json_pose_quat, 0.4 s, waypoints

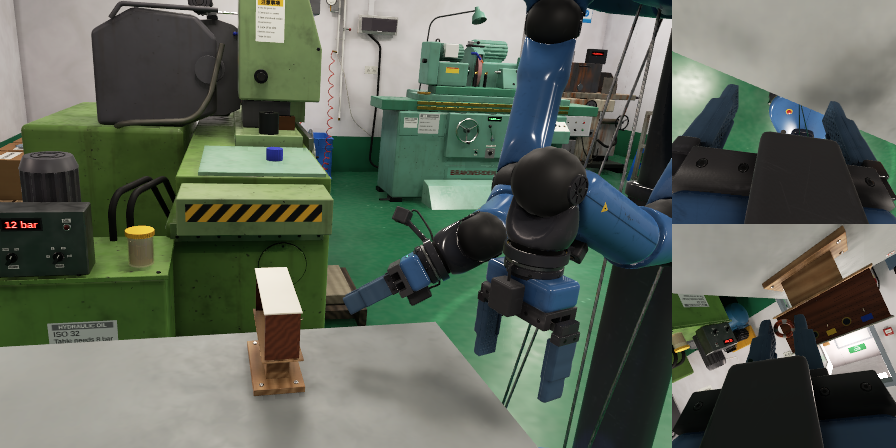R 645 -13 945, 76 -37 -53, 57 77 27, 23. L 585 269 979, 0 0 -100, 0 -100 0, 94. Camera 1055 667 1322, -45 -84 -30, -89 46 5
{"right": {"position": [0.645, -0.013, 0.945], "rotation": [0.483, 0.335, 0.808, -0.031], "gripper": 0.023}, "left": {"position": [0.585, 0.269, 0.979], "rotation": [0.000, 1.000, 0.000, 0.000], "gripper": 0.094}}

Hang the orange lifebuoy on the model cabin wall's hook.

{"right": {"position": [0.677, -0.046, 0.956], "rotation": [0.634, 0.170, 0.753, -0.054], "gripper": 0.021}}
